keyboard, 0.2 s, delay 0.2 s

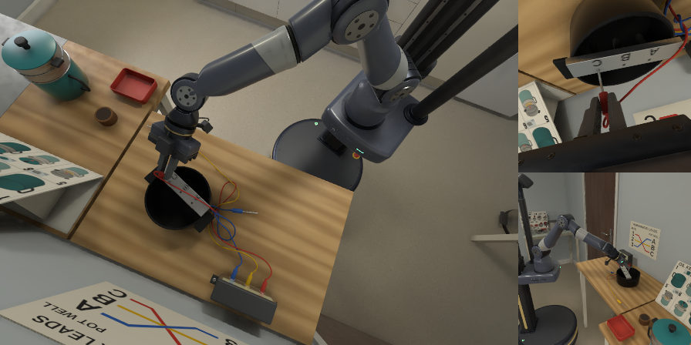R -201 589 177, -39 70 -60, 84 1 -54, 13. Base. Camera 751, 7 95 29, 100 -7 0

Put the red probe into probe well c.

> f10 x13
